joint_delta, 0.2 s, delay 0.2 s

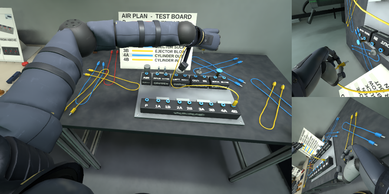R joints 39 55 -30 59 130 -73 19, 581 -363 103, -14 98 -13, 92 8 -39, 13, tips 17 27 107, 18 67 107, 6 43 75, -10 40 66, -21 39 59. L joints 95 27 -97 82 46 -33 -15, 749 57 208, 83 21 -52, -24 97 0, 1, tips 19 -35 106, 19 -57 108, 6 -45 63, -10 -43 56, -22 -42 50. Torso joints 680. Base. Head 26 49. Camera 121 34 527, 59 29 -75, 44 -90 0

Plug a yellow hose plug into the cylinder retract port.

R500499500498500499499499t500500500m500500500r500500500l501500501 L560450248400634913361499t503482489i504517489m500500500r500500500l500500500 B500500500
